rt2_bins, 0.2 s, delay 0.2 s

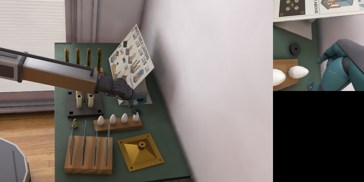R 875 -275 895, 25 -33 -91, 79 61 0, 25, tips 15 17 122, 15 77 123, 6 37 87, -9 31 78, -18 32 70. Base. Camera 348 -1104 1906, 38 63 -67, 91 -39 15

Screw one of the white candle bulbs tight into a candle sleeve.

0 128 128 113 128 128 128 214 128 130 128 128 125 128 128 128 128 128 128 128 128 128 128 128 128 128
